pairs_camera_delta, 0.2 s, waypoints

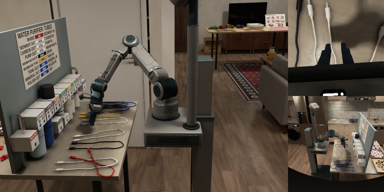R -303 154 1697, -24 94 24, -33 -31 89, 24. Base. Camera 768, -4 -94 -33

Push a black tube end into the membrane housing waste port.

position x=-26 y=+19 z=-47 rotation rx=-1.6 ry=+6.1 rz=+7.0 | base forward=+0 left=+0 turn_left=+0.0
